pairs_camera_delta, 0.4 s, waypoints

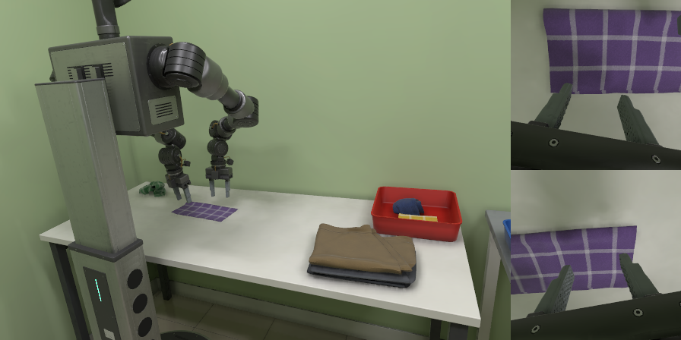R -156 108 1573, 3 98 20, 94 4 -34, 61. L -315 126 1560, 19 89 41, 75 14 -65, 61. Base. Camera 636, -8 -95 -30

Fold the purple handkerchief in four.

R: position x=-51 y=+38 z=+51 rotation rx=+0.1 ry=+9.1 rz=+2.8 | L: position x=+62 y=+48 z=-15 rotation rx=-0.9 ry=-11.9 rz=-3.6 | base forward=+0 left=+0 turn_left=+0.0
